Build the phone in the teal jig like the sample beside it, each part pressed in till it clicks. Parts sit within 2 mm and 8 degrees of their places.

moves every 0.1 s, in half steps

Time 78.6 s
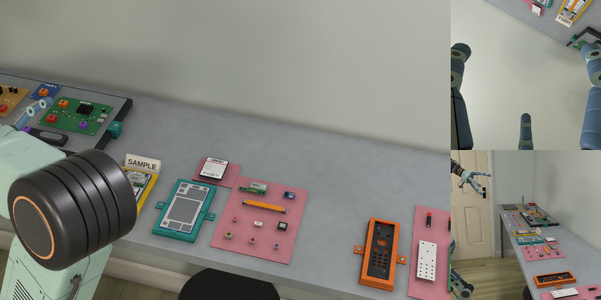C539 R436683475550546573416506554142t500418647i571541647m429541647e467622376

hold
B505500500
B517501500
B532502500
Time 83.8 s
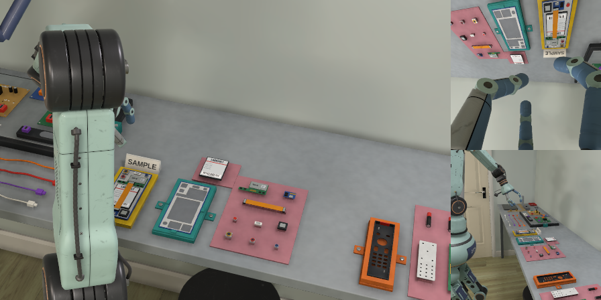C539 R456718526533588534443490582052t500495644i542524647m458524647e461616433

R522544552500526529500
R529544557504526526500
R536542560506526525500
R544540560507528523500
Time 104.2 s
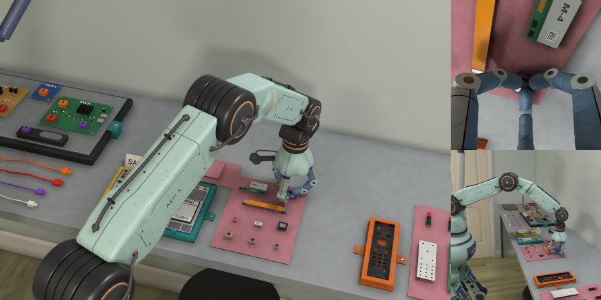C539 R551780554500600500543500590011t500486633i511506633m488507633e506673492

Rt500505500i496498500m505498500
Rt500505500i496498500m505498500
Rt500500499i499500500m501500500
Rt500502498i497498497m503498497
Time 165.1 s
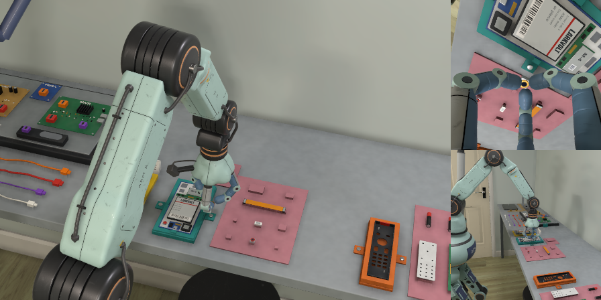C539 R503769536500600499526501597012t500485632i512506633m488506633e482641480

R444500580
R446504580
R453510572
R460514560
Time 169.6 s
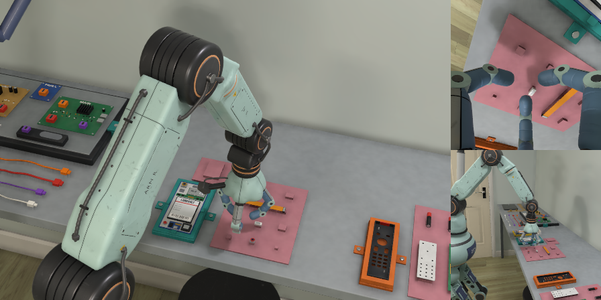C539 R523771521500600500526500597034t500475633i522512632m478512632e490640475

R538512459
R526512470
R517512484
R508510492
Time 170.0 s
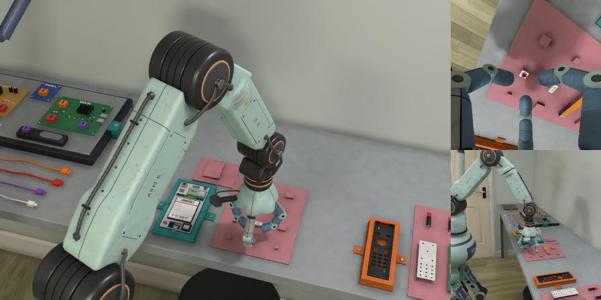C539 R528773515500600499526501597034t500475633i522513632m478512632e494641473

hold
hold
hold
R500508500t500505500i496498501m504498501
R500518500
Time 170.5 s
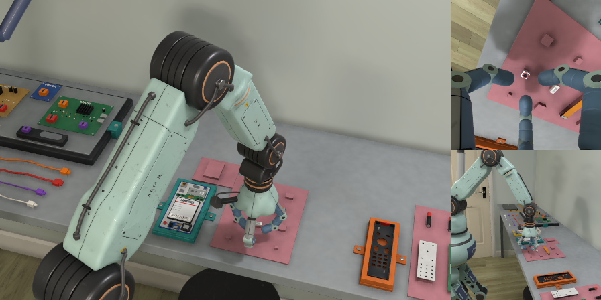C539 R528774515500600499526501597033t500476633i522512632m479512632e495641474

R500522502t500505500i496498500m504498500
R500520502t500500499i499499499m501499499
R500514500t500502498i496498497m504498497
R500506500t500499499i498499499m502499499
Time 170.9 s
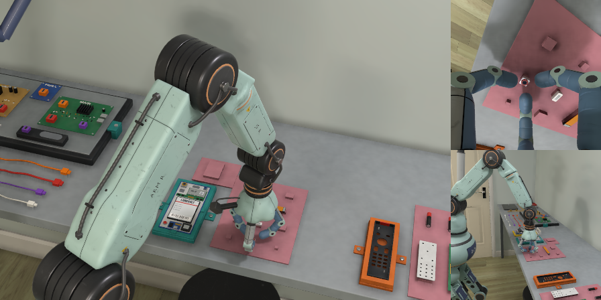C539 R528778515500600499526501597025t500480632i518510632m482510632e496644475

Rt500502499i496498498m504498498
R500502500t500503499i495497498m505497498
Rt500501501i500500501m500500501
Rt500500501i500500501m500500501
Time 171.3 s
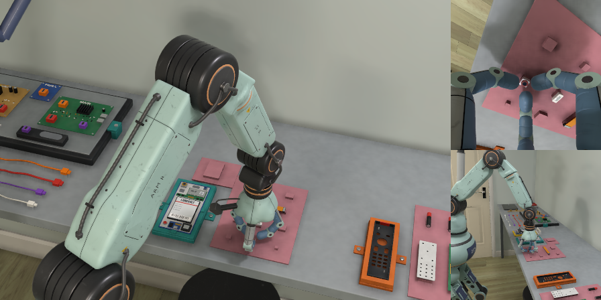C539 R528779515500600499526501597017t500482631i514508631m486508631e496644476

Rt500503502i498499503m502499503
Rt500504501
Rt500505501i497498501m503498501
Rt500505500i495497500m505497500
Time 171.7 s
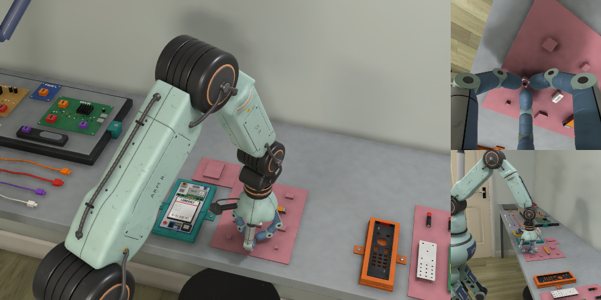C539 R528779515500600499526501597011t500486633i512507633m488507633e496644476

Rt500505500i495497500m505497500
Rt500505500i495497500m505497500
Rt500501499i498499498m502499498
Rt500503497i495497495m505497495
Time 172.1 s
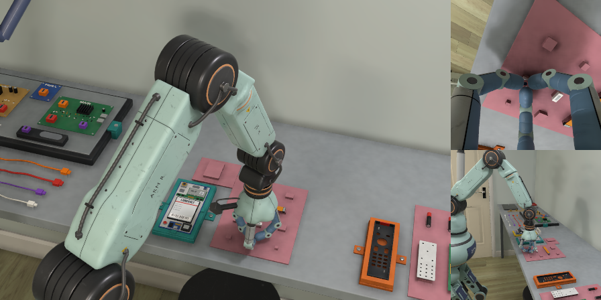C539 R528778515500600499526501597007t500488634i510506634m490506634e496644475

Rt500505495i492496493m508496493
Ri492495493m508495493
R498498500
R498492500
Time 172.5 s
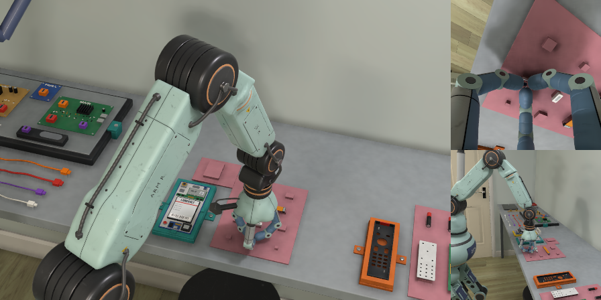C539 R528778515500600499526501597008t500488633i510506633m490506633e496644476

R495484503
R485474514
R473468527
R456468541
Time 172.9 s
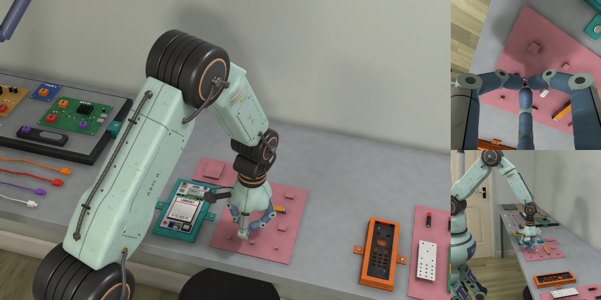C539 R523773519500600499526501597008t500488633i510506633m490506633e493641475

R440474554
R434482560
R432490562
R432494564
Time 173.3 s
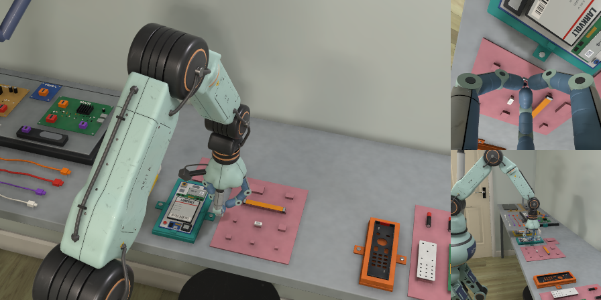C539 R509769532500600499526501597008t500488633i510506633m490506633e485640479

R432498562
R432502562
R434508562
R441512556
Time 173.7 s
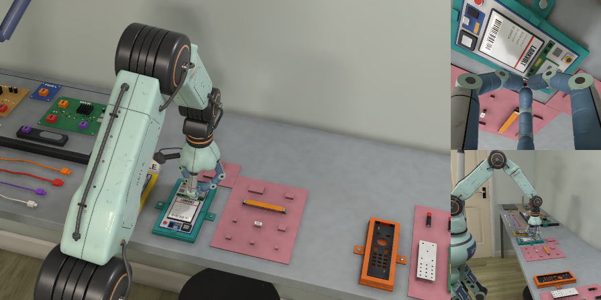C539 R495770546501600499526501597008t500488633i510506633m490506633e479644485

R447514549
R461514535
R473514525
R485512516
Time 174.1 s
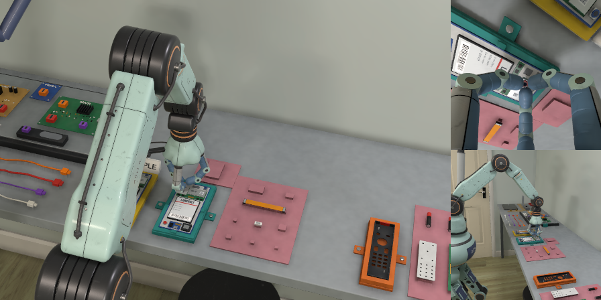C539 R487773553500600499526501597008t500488633i510506633m490506633e475648491

R494510508
R498506502
hold
hold
hold
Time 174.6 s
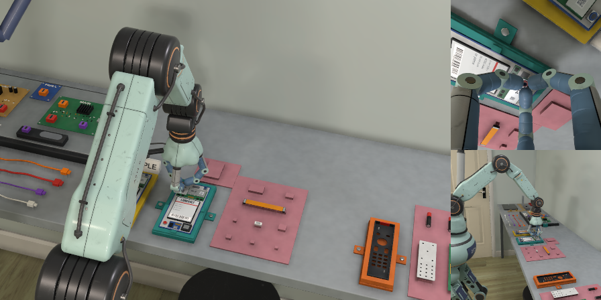C539 R486774553500600499526501597008t500488633i510506633m490506633e475650492

R500506500
R500514500500502500500
R500516502
R500512502
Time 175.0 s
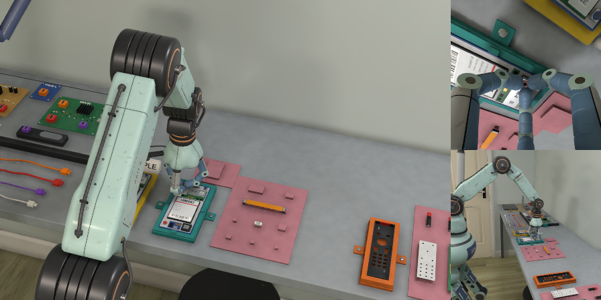C539 R486777553500600499527501596008t500488633i510506633m490506633e475651493

R500508500
R500506498
R500510500
R500514500
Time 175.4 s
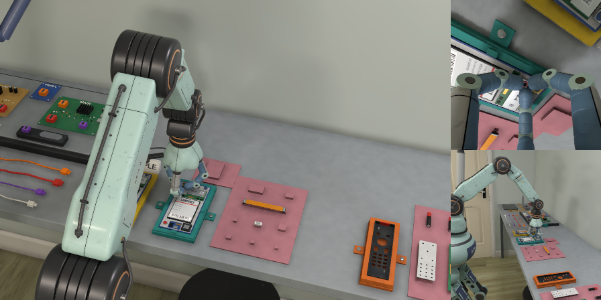C539 R486778553500600499527501596008t500488632i510506633m490506633e475652494

R500518500
R500520500
R500520500
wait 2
R500508500t500503499i496498498m504498498
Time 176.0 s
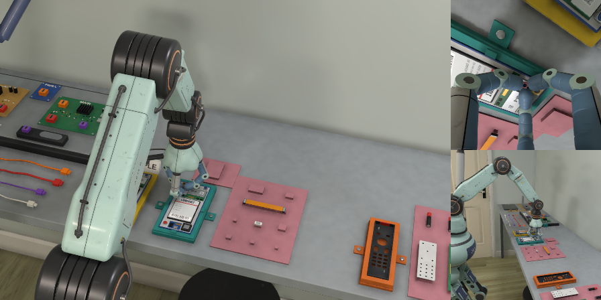C539 R486778553500600500527500596008t500487632i511505631m490505631e475652494

R500498500t500501500i499500500m501500500
R500496500t500498500i502501500m498501500
R500496500t500495500i504502500m496502500
R502488498t500488500i510506500m490506500
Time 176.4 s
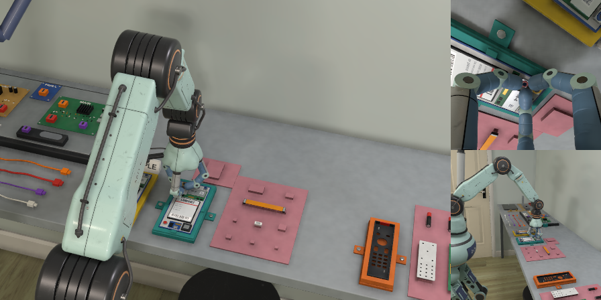C539 R486778553500600499527501596011t500486632i512506631m489506632e475652494

R507482496
R522474489i507505501m493505501
R538470479
R562472466
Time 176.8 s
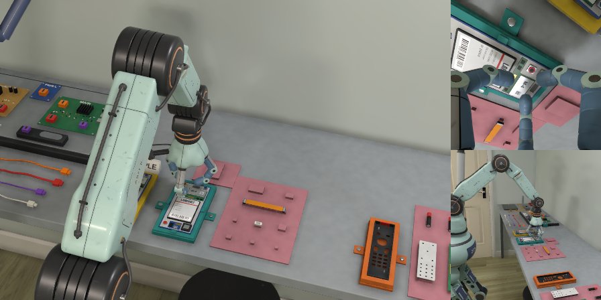C539 R491772551500600499527501596032t500475632i520512632m480512632e477648490

R578480454
R588486452m499500500
R590494451
R590500451500500500500
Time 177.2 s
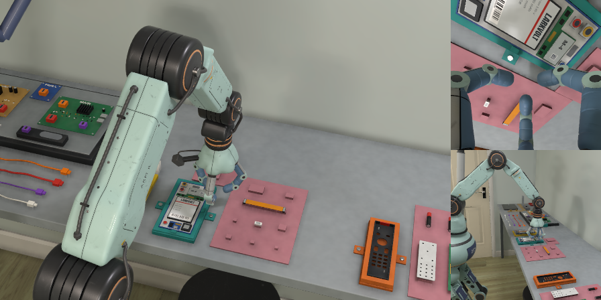C539 R509769541500600499527501596033t500475632i521512632m479512633e485645484

R586506452
R578510456
R567512462
R551514472
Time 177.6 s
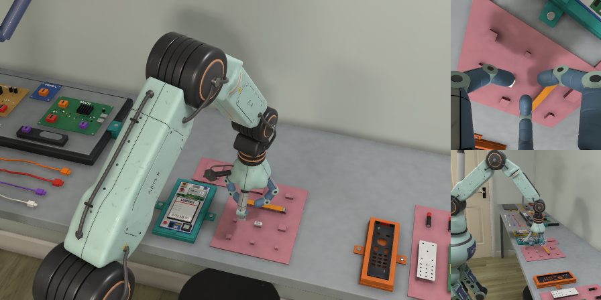C539 R526771531499600500527501596033t500475632i521512632m479512633e493645480

R536514480500498498500
R522512487
R511510493
hold
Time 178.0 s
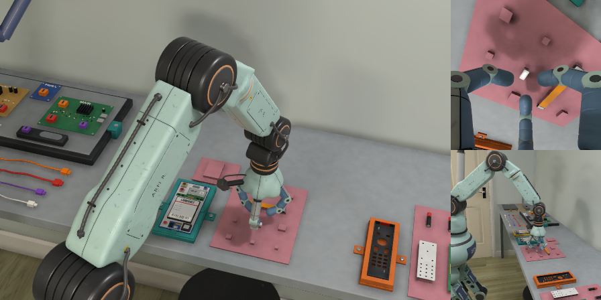C539 R531774528500600500526500597033t500475632i521512632m479512633e496647479

hold
hold
R500508502t500505500i496498500m504498500
R500518502
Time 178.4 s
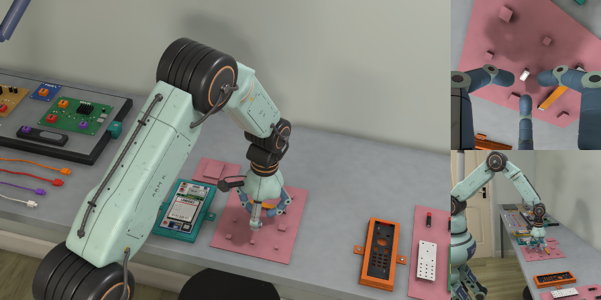C539 R532775528500600499526501597030t500477632i520512633m480511633e496648480

R500522502t500505501i496498500m504498500
R498518500t500499500i499499499m501499499
R498514500t500501499i496498498m504498498
R500508500t500499499i499499499m501499499
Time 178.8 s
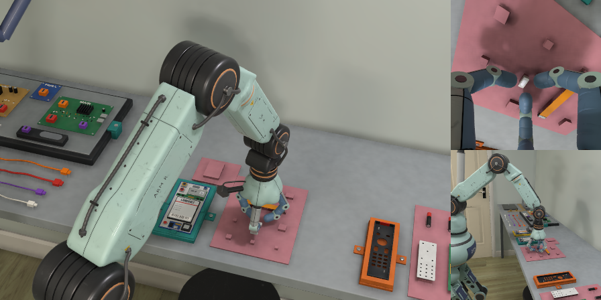C539 R531779528500600499526501597023t500479632i516510631m484509631e497650481

Rt500502499i496498499m504498499
Rt500501501i501500501m499500501
Rt500501500i499499500m501499500
Rt500499501i502501501m499501501
Rt500504501i497498501m503498501
hold
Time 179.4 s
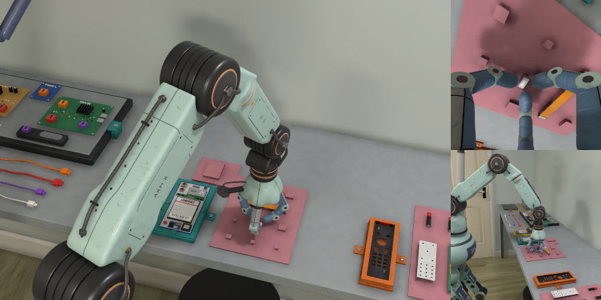C539 R531779528500600499526501597019t500482633i515508632m485508632e498650481

Rt500505501m504498501
Rt500505500i496498500m504498500
Rt500500499i499500500m501500500
Rt500507495i490495493m509495493
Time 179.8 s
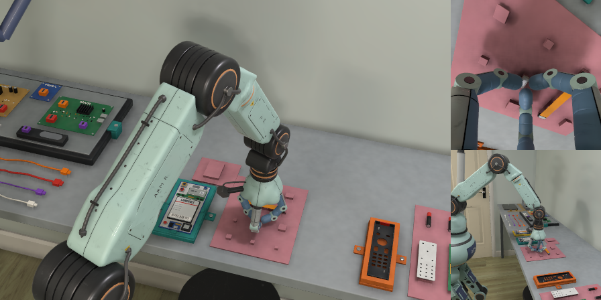C539 R531779528500600499526501597010t500486632i511507633m489506633e498650481

Rt500501499i499499499m501499499
Rt500509495i490494492m511494492
Rt500513491i485490486m516491486
Rt500515489i481489482m520489482
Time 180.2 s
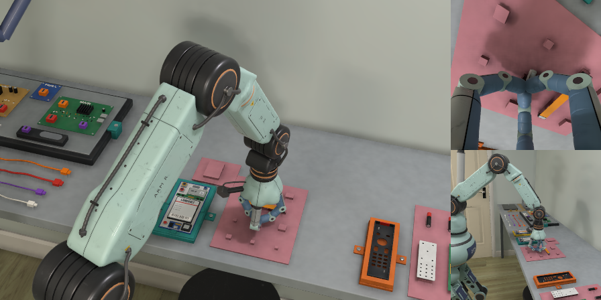C539 R531779528500600499526501597000t500492629i506503629m494502629e498650481

Rt500497504i503503504m497504504
R498492500t500496504i504503504
R495482503
R484472512
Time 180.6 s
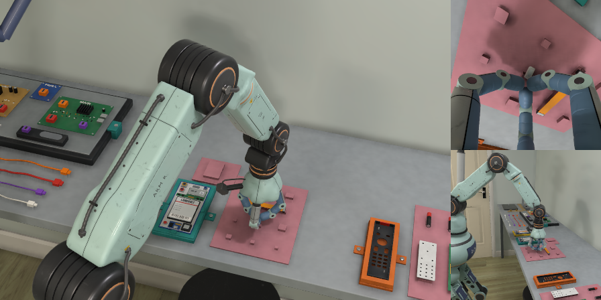C539 R531776529500600500526500597006t500489633i509505632m491505632e497649481

R472466523
R453468537
R437474549
R429482557
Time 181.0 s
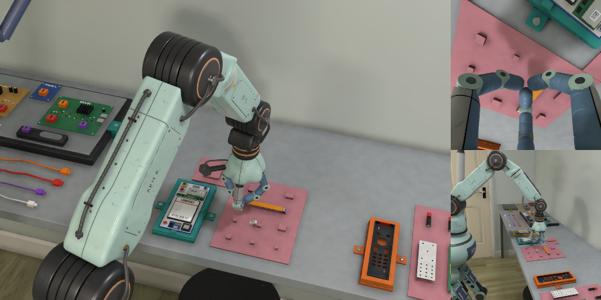C539 R520770538500600499526500597006t500489633i510506632m490506633e491646482

R427490557
R427498557
R427504557500502502500
R434510552
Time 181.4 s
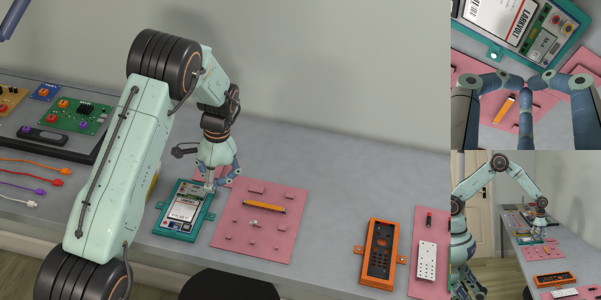C539 R504769550500600499527501596006t500489633i510506632m490506633e483648488

R445514545
R456516534
R470516523
R484514512
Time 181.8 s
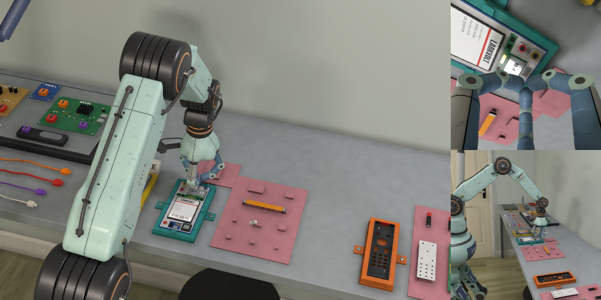C539 R495773557500600499527501596006t500489633i510506632m490506633e479652493

R493510506
R498506502
hold
hold
hold
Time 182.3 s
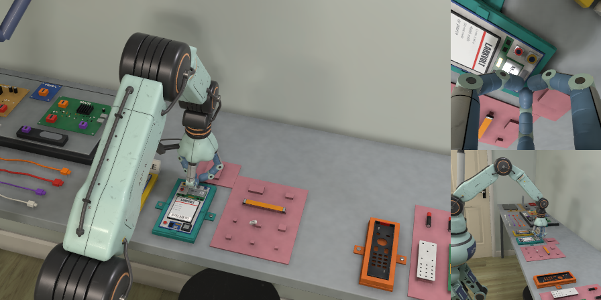C539 R495774557500600499527501596006t500489633i510506632m490506633e479653494

R507500494t500488500i510506500m490506500
R515498486t500487500i512507500m489507500
R527496475500506500500m490506500
R540496467500514500500
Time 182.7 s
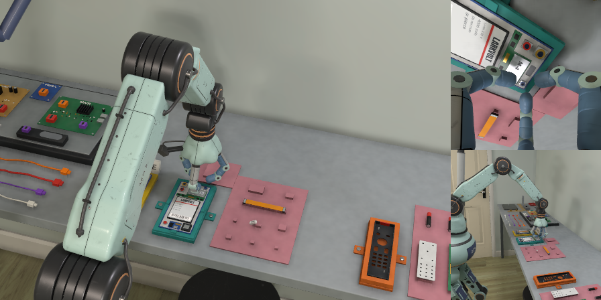C539 R498774554500600499528501596029t500477633i519511632m481511633e480652492

R557498452500522500500
R569498443500528500500
R574498438500530500500
R572500439500528500500
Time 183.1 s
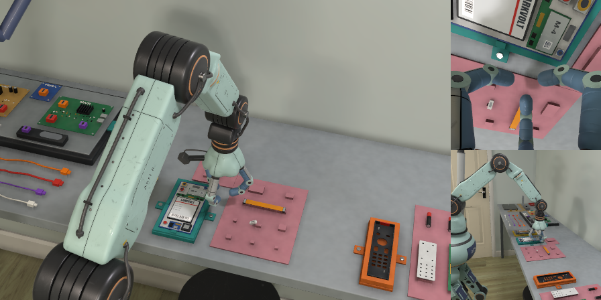C539 R512773543499600500546500589033t500476633i522513632m479512633e487648486

R565504442500528498500
R557504452500530498500
R545506463498530500500
R533508474498528500500
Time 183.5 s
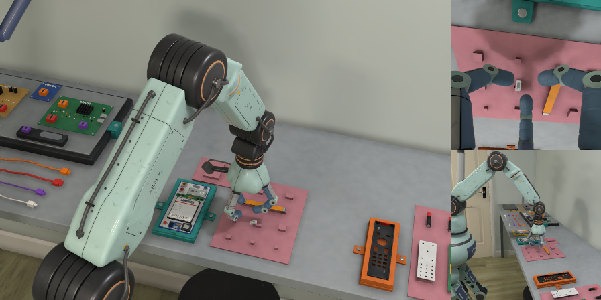C539 R524774532499600500564501577033t500476633i522513632m479512633e493647481

R519508483500522498500
R508506492500516498500
R503504497500508500500
hold
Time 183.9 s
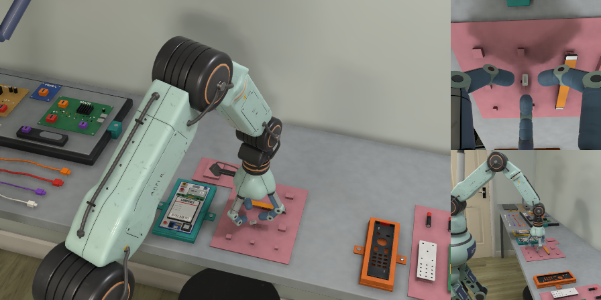C539 R527775530500600500573500568033t500476633i522513632m479512633e495648481

hold
hold
R498506498
R498514498500498500500
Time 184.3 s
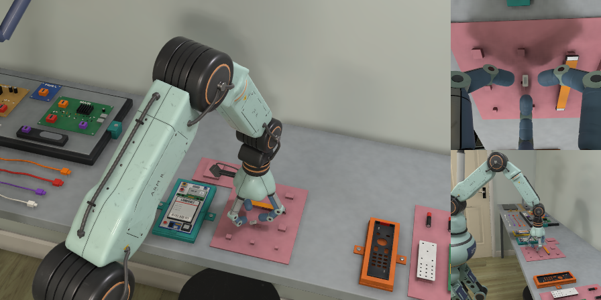C539 R527776530500600500573500568033t500476633i522513632m479512633e495648481

R498516500
R498514500
R496508501
R494504501
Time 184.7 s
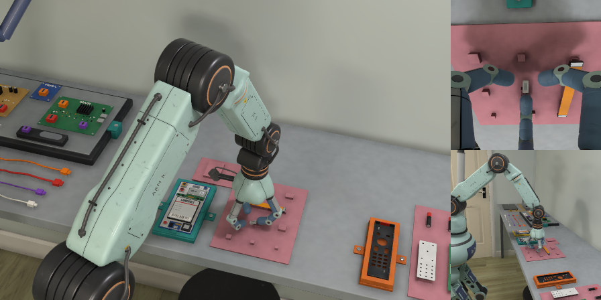C539 R526779530500600500573500569033t500476633i522513632m479512633e495649482

R492502502
R490502502
R491502504
R491502504
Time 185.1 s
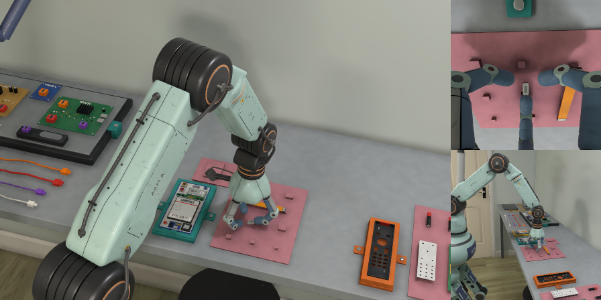C539 R524779531500600500573500569033t500476633i522513632m479512633e495649483

R488502503
R488502503
R491504504
R493506504
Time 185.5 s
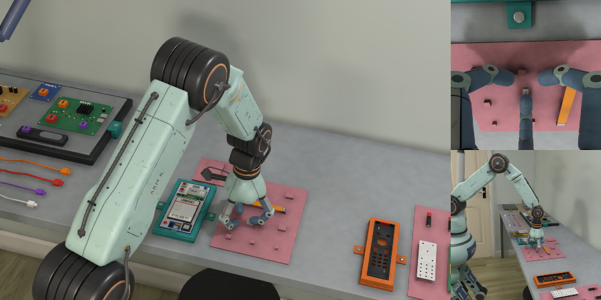C539 R522780531500600500573500569033t500476633i522513632m479512633e494649483

R492504502
R490502502
hold
R498498500
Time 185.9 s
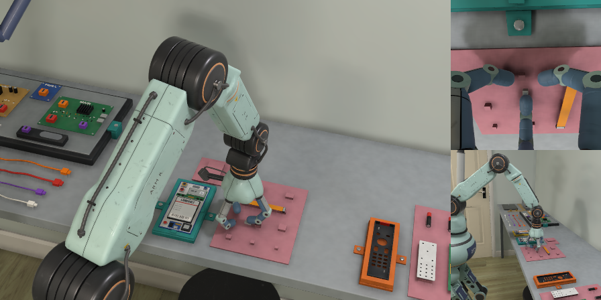C539 R521780532500600500573500569033t500476633i522513632m479512632e493649484

R500494500m499500501
R500490500500498500500m499500500
R502488500500492500500
R508488498498484500500
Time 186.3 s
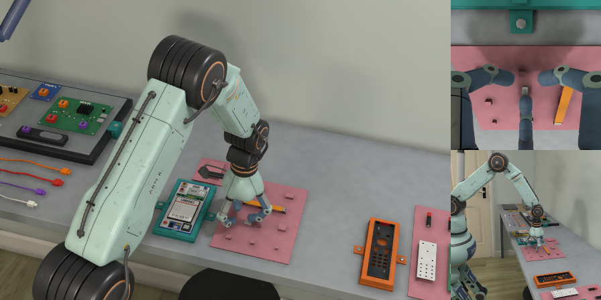C539 R521778532500600500570500572033t500476633i522513632m479512633e492648483

R514488497498474500500
R520488498500468500500
R520490498502466500500
R518494496500466500500
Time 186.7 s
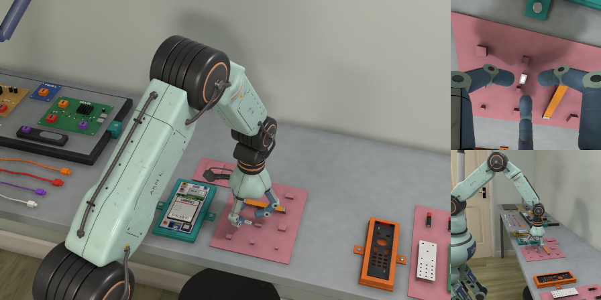C539 R525776531500600500551500586033t500476633i522513632m479512633e494648482

R514496497500466500500
R512498497500468500500
R508500498500474500500
R504502499500480500500
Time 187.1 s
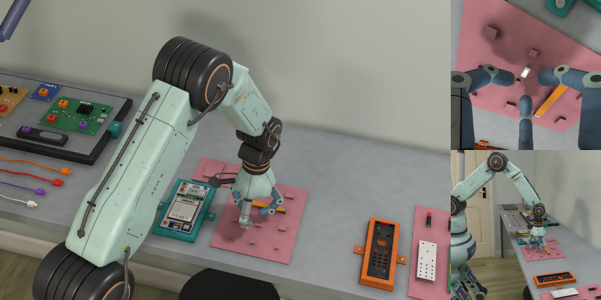C539 R527776530500600499531501595033t500476633i522513632m478512633e495648481

hold
hold
hold
R496508501t500505500i496498500m504498500
R494516501
